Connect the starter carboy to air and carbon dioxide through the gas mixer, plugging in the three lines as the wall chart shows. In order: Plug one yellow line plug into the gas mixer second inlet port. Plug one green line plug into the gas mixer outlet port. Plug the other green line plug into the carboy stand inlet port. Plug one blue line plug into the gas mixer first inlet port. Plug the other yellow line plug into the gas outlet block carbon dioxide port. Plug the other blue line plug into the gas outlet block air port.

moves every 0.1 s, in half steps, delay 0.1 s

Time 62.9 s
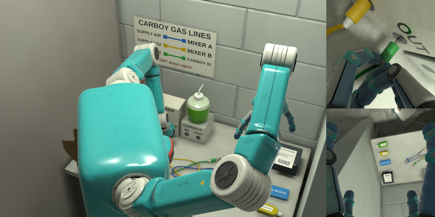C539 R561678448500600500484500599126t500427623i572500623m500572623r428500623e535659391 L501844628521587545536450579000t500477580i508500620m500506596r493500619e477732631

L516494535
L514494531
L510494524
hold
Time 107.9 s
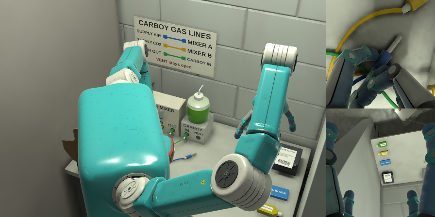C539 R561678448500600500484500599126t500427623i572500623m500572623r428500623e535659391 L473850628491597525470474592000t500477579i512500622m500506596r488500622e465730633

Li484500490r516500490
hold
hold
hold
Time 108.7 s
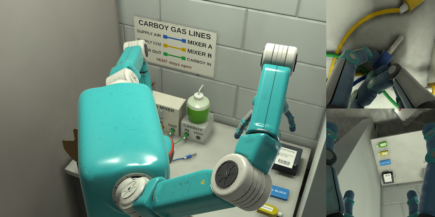C539 R561678448500600500484500599126t500427623i572500623m500572623r428500623e535659391 L473849628492596526474473593000t500477579i511500621m500507596r489500621e465730633

L497482506510530502500
L495484507510532502500
L494486510509532500500
L493488513509532500500
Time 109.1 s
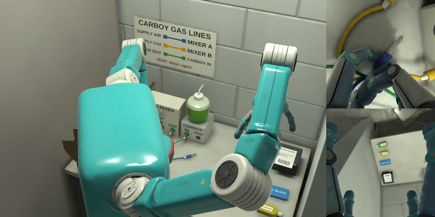C539 R561678448500600500484500599126t500427623i572500623m500572623r428500623e535659391 L472846629498594534495466594000t500477579i511500621m500506596r489500621e464728633

L493490513509532500500
L493492513510532497500
L493492513510532497500
L496494513510532497500
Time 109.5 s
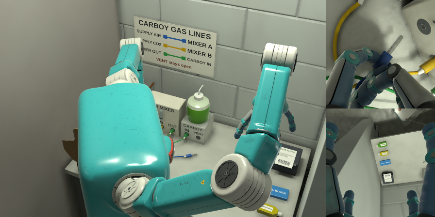C539 R561678448500600500484500599126t500427623i572500623m500572623r428500623e535659391 L471844632508591540517459590000t500477579i511500621m500506596r489500621e461727634

L496496513510532497500
L498498514507526496500
L499498512504518498500
L501498506502510499500
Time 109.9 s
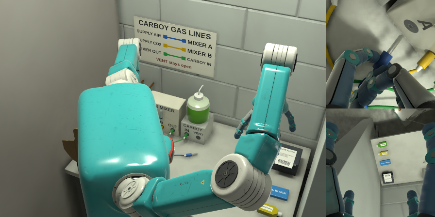C539 R561678448500600500484500599126t500427623i572500623m500572623r428500623e535659391 L471844635518589543535454581000t500477579i511500621m500506596r489500621e459727634

L499498503
hold
hold
hold
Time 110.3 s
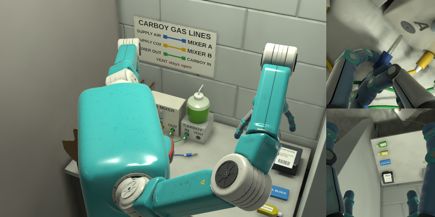C539 R561678448500600500484500599126t500427623i572500623m500572623r428500623e535659391 L471844636519588543537453580000t500477579i511500621m500506596r488500621e458727634

hold
hold
hold
hold
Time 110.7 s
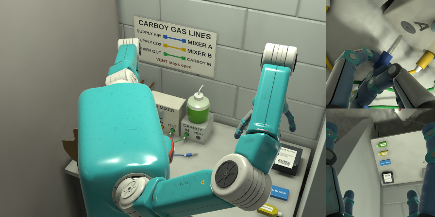C539 R561678448500600500484500599126t500427623i572500623m500572623r428500623e535659391 L471844636519588543537453580000t500477579i511500621m500507596r488500621e458727634

hold
hold
hold
hold
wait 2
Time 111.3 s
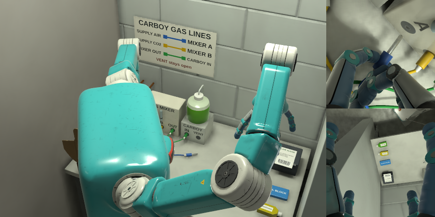C539 R561678448500600500484500599126t500427623i572500623m500572623r428500623e535659391 L471844636519588543537453580000t500477579i511500621m500506596r488500621e458727634

L500500504498504501500
L501500511498508501500
L502500512498510501500
L501500511496508502500
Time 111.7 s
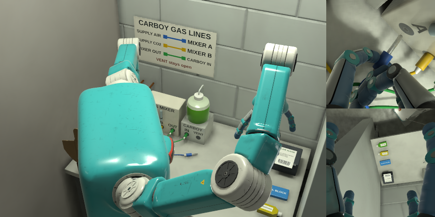C539 R561678448500600500484500599126t500427623i572500623m500572623r428500623e535659391 L472844637520589541540454579000t500477579i511500621m500507596r488500621e458727634

L502498512498506501500
L505498513
L506498512
L507498514
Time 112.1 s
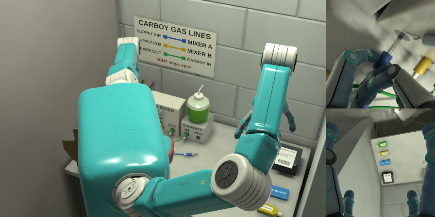C539 R561678448500600500484500599126t500427623i572500623m500572623r428500623e535659391 L473844640521589539544455578000t500477579i511500621m500506596r488500621e458726634

L506498515
L505498513
L506496515
L506496515
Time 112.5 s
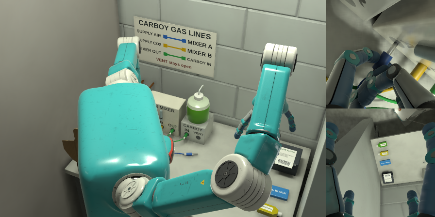C539 R561678448500600500484500599126t500427623i572500623m500572623r428500623e535659391 L474844642521590539544456578000t500477579i510500621m500506596r488500621e458726634

L506498512
L504498507
hold
hold
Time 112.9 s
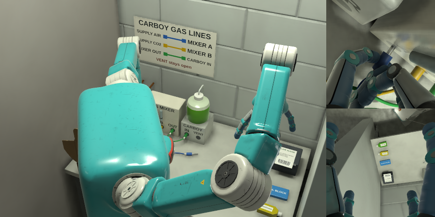C539 R561678448500600500484500599126t500427623i572500623m500572623r428500623e535659391 L474844644521590539544456578000t500477579i510500621m500506596r488500621e458725634

Li500500498r501500497
Li508500499r492500499
Li508500499r492500499
Li508500499r492500499
Li506500501r495500501
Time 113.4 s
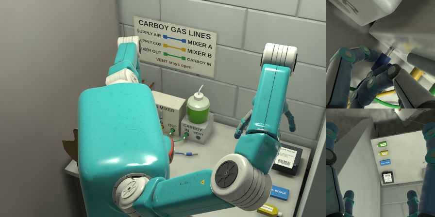C539 R561678448500600500484500599126t500427623i572500623m500572623r428500623e535659391 L475844644521590539544455578000t500477579i515500619m500506596r483500620e458725634

Li502500503r499500503
Li499500503r502500503
Li498500502
Li498500501
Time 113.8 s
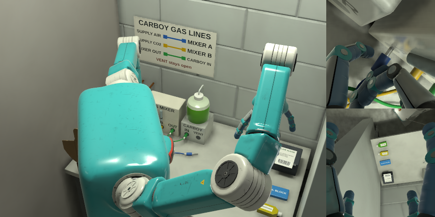C539 R561678448500600500484500599126t500427623i572500623m500572623r428500623e535659391 L475844644521589539544455578000t500477579i520500622m500507596r480500623e458725634

hold
hold
L495498491504496498500
L491498482506492495500e506512499
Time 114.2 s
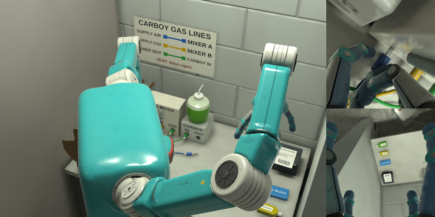C539 R561678448500600500484500599126t500427623i572500623m500572623r428500623e535659391 L475844644521589540543455578000t500477579i519500623m500506596r481500623e458725634

L491496478508490494500
L492494480509490495500
L494496488
hold
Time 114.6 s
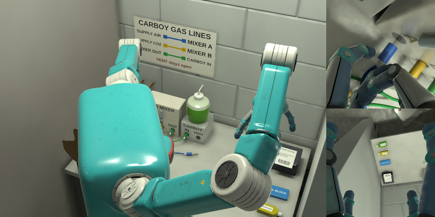C539 R561678448500600500484500599126t500427623i572500623m500572623r428500623e535659391 L473844640522586546536449578000t500477579i518500623m500506596r481500623e459728634

hold
Li489500498r511500498
Li486500495r513500495
Li486500494r514500494
Li486500493r514500493
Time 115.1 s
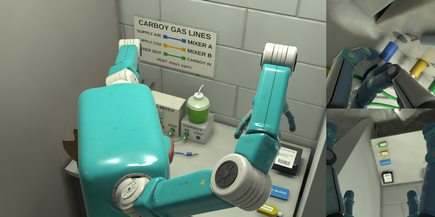C539 R561678448500600500484500599126t500427623i572500623m500572623r428500623e535659391 L473844640522586546536449578000t500477579i511500621m500506596r489500621e459728634

Li486500492r513500493
Li486500491r514500492
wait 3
L502498508
L507498517
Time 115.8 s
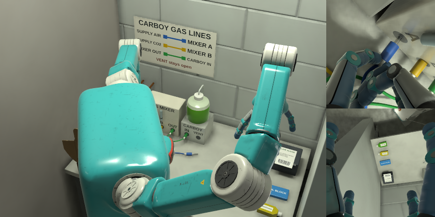C539 R561678448500600500484500599126t500427623i572500623m500572623r428500623e535659391 L473844640521586546536450578000t500477579i508500620m500507596r491500620e459728634

L510496524502500499500
L512496528
L514496531
L515496533
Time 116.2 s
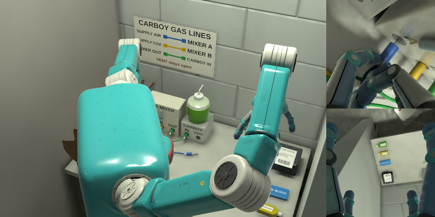C539 R560678448500600500484500599126t500427623i572500623m500572623r428500623e535659391 L474844641521587545536450579000t500477579i508500620m500506596r491500620e459728634

L511496526
L509496522
hold
L508496520
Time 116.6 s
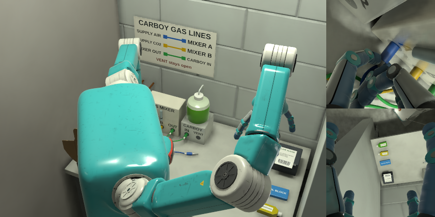C539 R560678447500600500484500599126t500427623i572500623m500572623r428500623e535659391 L474844643521587545537450579000t500477579i508500620m500506596r491500620e460727634

L506496512
L502496504
L499496498
L497496495
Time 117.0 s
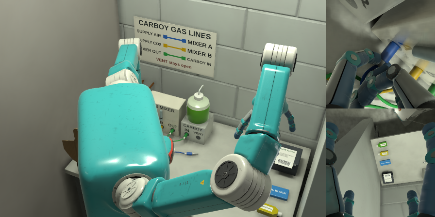C539 R561678448500600500484500599126t500427623i572500623m500572623r428500623e535659391 L474844643522586546536449578000t500477579i508500620m500506596r491500620e459727634

L497496495
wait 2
Li508500500r492500500
hold
Li508500499r492500499
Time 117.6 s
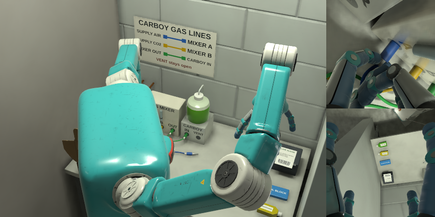C539 R561678448500600500484500599126t500427623i572500623m500572623r428500623e535659391 L474844642522586546536449578000t500477579i510500620m500506596r490500620e459728634

Li509500500r491500500
Li506500502r495500502
Li503500503r497500503
Li499500503r500500503
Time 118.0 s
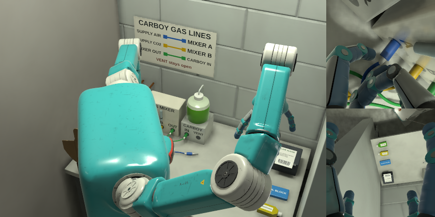C539 R561678448500600500484500599126t500427623i572500623m500572623r428500623e535659391 L474844642522586546536449578000t500477579i519500620m500506596r481500620e459728634

Li498500502
hold
hold
hold
L494486492
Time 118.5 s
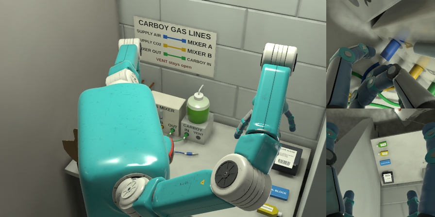C539 R561678448500600500484500599126t500427623i572500623m500572623r428500623e535659391 L474844642522586546536449578000t500477579i518500623m500506596r481500623e459728634

L486474482502496499500
L476462479502486499500
L465456480502478499500
L449460493504470498500
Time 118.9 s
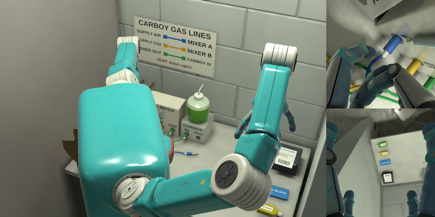C539 R561678448500600500484500599126t500427623i572500623m500572623r428500623e535659391 L470838639519585549530448580000t500477579i518500623m500506596r481500623e456722634

L437468508506464499500
L431482523506462499500
L430498534504464500500
L437512539504464500500
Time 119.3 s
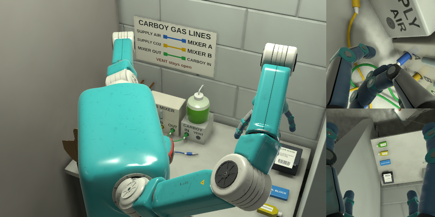C539 R561678448500600500484500599126t500427623i572500623m500572623r428500623e535659391 L458833641508583555511445583000t500477579i518500623m500506596r481500623e453719634

L446522539505464502500
L459530530505468502500
L471532522504474500500
L484528513503484501500
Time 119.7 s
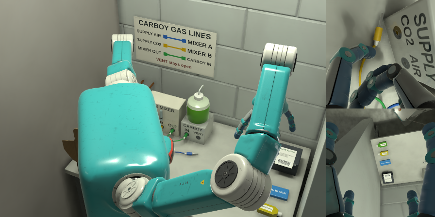C539 R561678448500600500484500599126t500427623i572500623m500572623r428500623e535659391 L446837649493581558490442581000t500477579i518500623m500506596r481500623e452723634

L492522506e512522498
Le511512499
L500502500500500500500
hold
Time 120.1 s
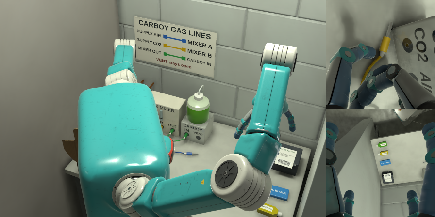C539 R561678448500600500484500599126t500427623i572500623m500572623r428500623e535659391 L443842651488581558484441579000t500477579i518500623m500506596r481500623e454728634

hold
L497504511503506501500
L494512523507512501500
L495518530509514500500
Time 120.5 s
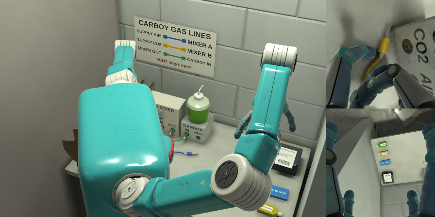C539 R561678448500600500484500599126t500427623i572500623m500572623r428500623e535659391 L443843652490580559487440579000t500477579i518500623m500506596r481500623e454729633

L495520530507512501500
L495518525505510502500
L496518518
L494518510499500498500
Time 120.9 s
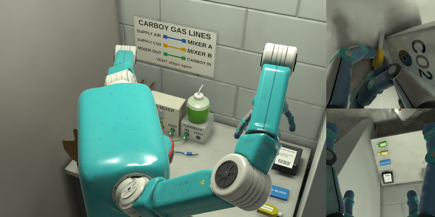C539 R561678448500600500484500599126t500427623i572500623m500572623r428500623e535659391 L442848658494577564493436576000t500477579i518500623m500506596r481500623e454735632

L494514501495496498500
L491506496491486500500
L489502492488476499500
L486498491487472498500
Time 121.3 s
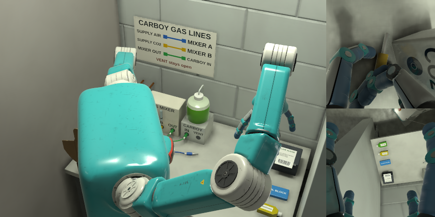C539 R561678448500600500484500599126t500427623i572500623m500572623r428500623e535659391 L440851658489581558485441579000t500477579i518500623m500506596r481500623e454736632

L486498489487470496500
L490498489487468496500
L493498490487468496500
L495498494488474495500
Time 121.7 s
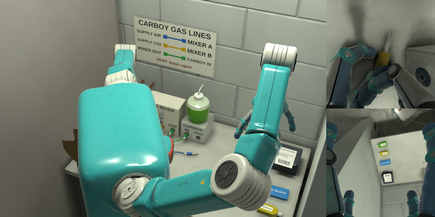C539 R561678448500600500484500599126t500427623i572500623m500572623r428500623e535659391 L438851656480586548467448579000t500477579i518500623m500507596r481500623e454734633

L498498496491480496500
L499498498496488497500
Li501500500r501500500
Li501500501
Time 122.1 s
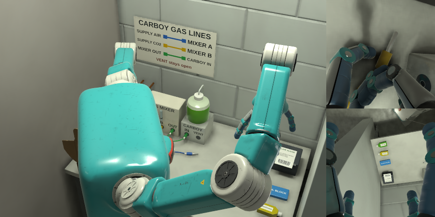C539 R561678448500600500484500599126t500427623i572500623m500572623r428500623e535659391 L438851655477588541456453577000t500477579i518500623m500506596r481500623e454732633

Li502500501
hold
Li503500501
hold
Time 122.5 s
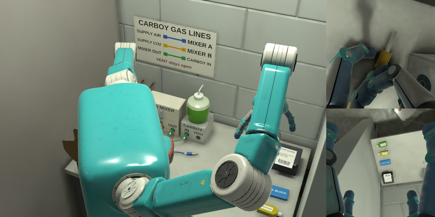C539 R561678448500600500484500599126t500427623i572500623m500572623r428500623e535659391 L437851655477588541456453577000t500477579i518500623m500506596r482500623e454732633

L499498498500492500500i503500501
L499498498498478501500
L500498500498468501500
L499498498501466502500i501500500
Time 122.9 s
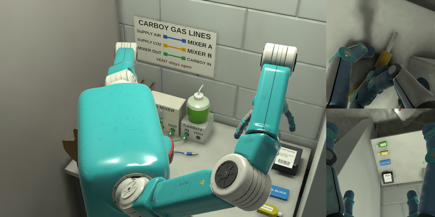C539 R561678448500600500484500599126t500427623i572500623m500572623r428500623e535659391 L437851655473589538448453572000t500477579i520500624m500506596r482500623e455732633

L497498499501476502500i499500499
L500498500500490500500i498500499
Li498500499
Li499500500
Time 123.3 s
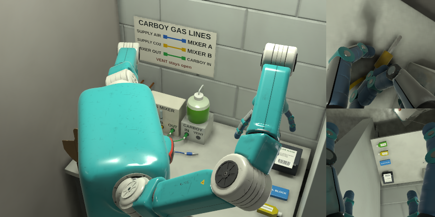C539 R561678448500600500484500599126t500427623i572500623m500572623r428500623e535659391 L437851655467588534439453563000t500477579i519500623m500506596r482500623e457732633

Lr501500500
Li489500498r512500497
Li486500495r514500495
Li486500494r514500494
Li485500492r515500492
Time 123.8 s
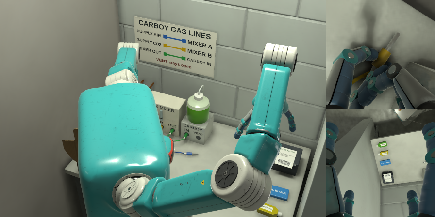C539 R561678448500600500484500599126t500427623i572500623m500572623r428500623e535659391 L437851655467588534439453564000t500477579i513500622m500507596r488500622e457732633

Li484500490r516500490
hold
Lr515500491
hold
